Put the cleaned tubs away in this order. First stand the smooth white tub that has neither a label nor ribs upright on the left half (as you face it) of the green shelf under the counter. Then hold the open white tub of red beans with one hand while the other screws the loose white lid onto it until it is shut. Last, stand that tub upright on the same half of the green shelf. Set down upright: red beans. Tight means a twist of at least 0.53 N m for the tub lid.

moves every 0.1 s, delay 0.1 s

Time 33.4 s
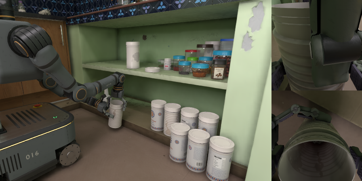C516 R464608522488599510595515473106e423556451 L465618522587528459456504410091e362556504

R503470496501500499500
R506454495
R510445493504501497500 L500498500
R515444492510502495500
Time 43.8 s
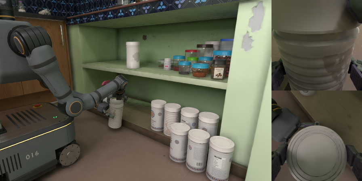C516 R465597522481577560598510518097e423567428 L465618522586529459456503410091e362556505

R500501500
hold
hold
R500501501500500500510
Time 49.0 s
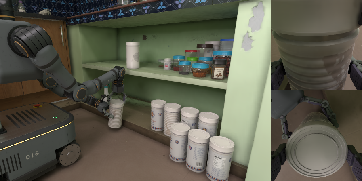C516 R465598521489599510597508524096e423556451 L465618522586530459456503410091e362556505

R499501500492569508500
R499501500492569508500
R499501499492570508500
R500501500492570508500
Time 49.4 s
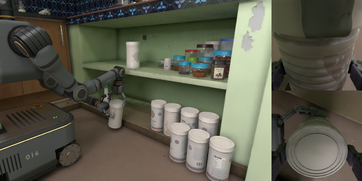C516 R465599521489599510584514448096e423556451 L465618522586530459456503410091e362556505

R500501500492570508500
R500501500493569508500
R500501500493569508500
R500501500493570507500
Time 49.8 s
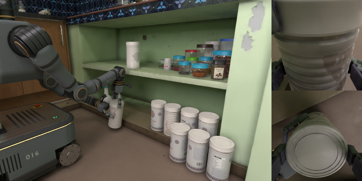C516 R465599521488599509521512403096e424556451 L465618522586530459456504410091e362556504

R500501500492570507500
R500501500492570507500
R500501500493570507500
R500501500493570507500
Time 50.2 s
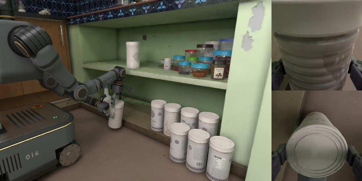C516 R465599521488599509446501416096e424555452 L465618522586529459456504410091e362556504

R500501500492570506500
R500501500493565506500
R500501500494557505500
R500501500495546504500
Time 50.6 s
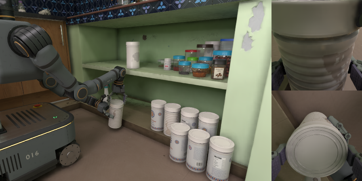C516 R465599521487599509404490474096e424556451 L465618522586529458455504411091e362556505

R500501500496537503500
R501501500497527501500
R501501500498518500500
hold
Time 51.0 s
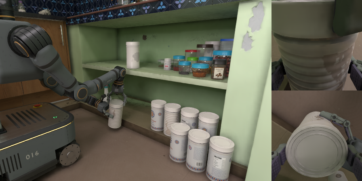C516 R465599521487599510401486505096e424556451 L464618522585529456454503411091e363555506

hold
hold
R501502500500504499510
hold
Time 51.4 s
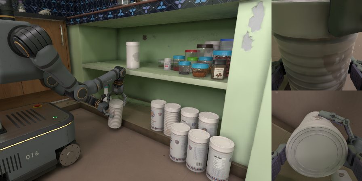C516 R465599521487599510401486508098e424556451 L465618522586528457454503411091e363555506

hold
hold
R500497499
R501489498
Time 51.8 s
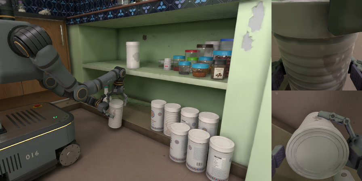C516 R465599521488599510401487510106e424556451 L465618522587528459456504410091e362556504

R504481495
R513478483
R523482469 L498498501
R532492455 L491496504
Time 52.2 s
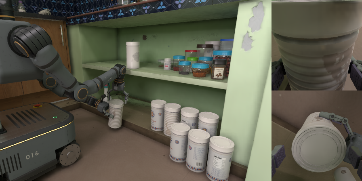C516 R469594516488599510401487511106e426557449 L465618522587528459456504410091e362556504

R537500447 L482493509
R539506444 L468486516500501500500
R537507446 L459477521498502499500
R531506456 L458462523496504497500
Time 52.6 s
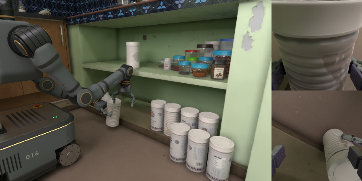C516 R481595499488599510401487511106e436560435 L456615526586529459456503410091e354562501

R523504467 L465449522494506496500
R513502481 L474438520494507495500
R506501490 L481433517494507495500
L485431513495506495500
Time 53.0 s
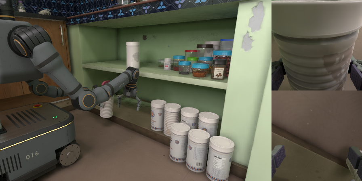C516 R487596490487599510402486511106e441560427 L446597533584524452450500413091e345565502

L488429510495504495500
L490429507496502495500
L492428506
L493428504497499496500
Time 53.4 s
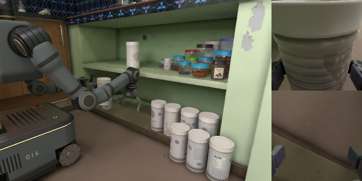C516 R487596490488599510401487511106e441560427 L442575536584518449448498415091e342565504

L495428504498498497500
L496428503498497497500
L498428504499495497500
L500428505499494498500
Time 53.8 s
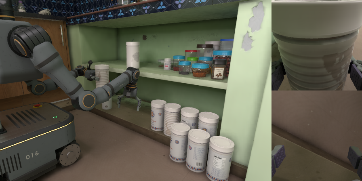C516 R487596490488599510401487511106e441560427 L441551538586515451451498413091e341565506

L503429508499492498500
L506430511499490498500
L510431515500488497500
L514434521500486497500
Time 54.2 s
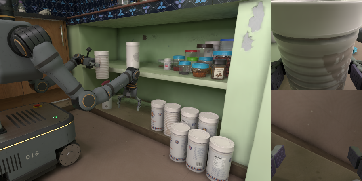C516 R487596490488599510401487511106e441560427 L443529541591513460460497408091e345562511

L520439528501484497500
L526448536500481498500
L531457543501478498500
L535470548500476499500
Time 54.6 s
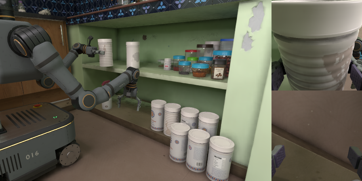C516 R487596490488599510401487511106e441560427 L451511552597512478478499402091e354555516

L536482550501475500500
L536496549500475501500
L535506546501475501500
L529515539501477501500
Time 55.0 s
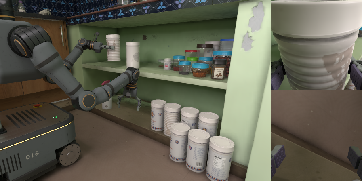C516 R487596490488599510401487511106e440560427 L463507568599512505505499400091e363549516

L523520531501481502500
L514522520500486501500
L508522512500492501500
L503521505
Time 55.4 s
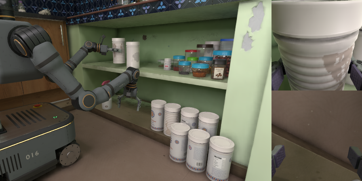C516 R487596490488599510401487511106e441560427 L469513577597513523523499403091e367548513

L501519501
L500513500
hold
hold
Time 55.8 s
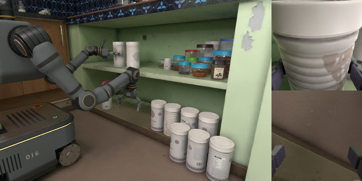C516 R487596490488599510401487511106e441560427 L469519577596513524524500403091e366550511

hold
L499500500500499500515
hold
hold
hold
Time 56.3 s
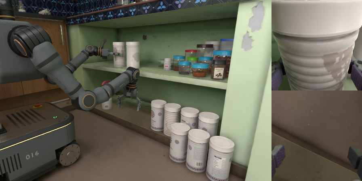C516 R487596490488599510401487511106e441560427 L469519577596514524525500403100e366550511

hold
hold
L495498498
L486497496
L471494492
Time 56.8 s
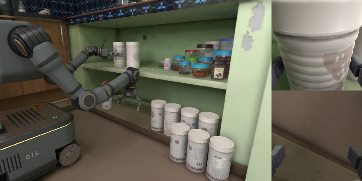C516 R487596490488599510401487511106e441560427 L469519577596513524525500403106e366551510

L455491489
L443489486
L437490485
L443492485500501500500
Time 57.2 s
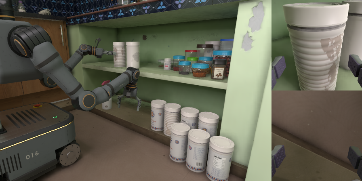C516 R487596490488599510401487511106e441560427 L454516573596513525525500403106e355558509

L455494487
L470495491
hold
hold
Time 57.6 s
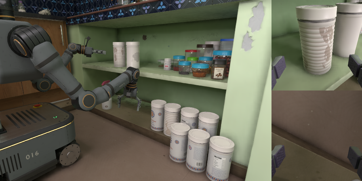C516 R487596490488599510401487511106e441560427 L440515569596514524525500403106e344562511

hold
hold
hold
hold
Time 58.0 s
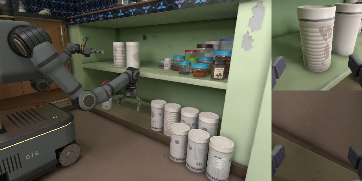C516 R487596490488599510401487511106e441560427 L439515569596514524524500403106e344561512

hold
hold
hold
hold
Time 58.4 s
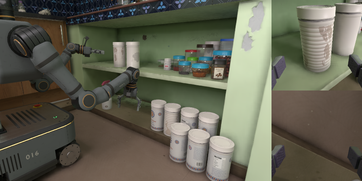C516 R487596490488599510401487511106e441560427 L439515569596514524524500403106e344561512

hold
hold
hold
hold
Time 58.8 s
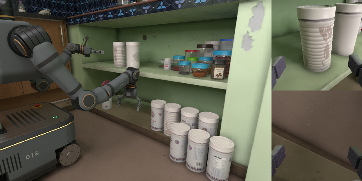C516 R487596490488599510401487511106e441560427 L439515569596514524524500403106e344561512

done
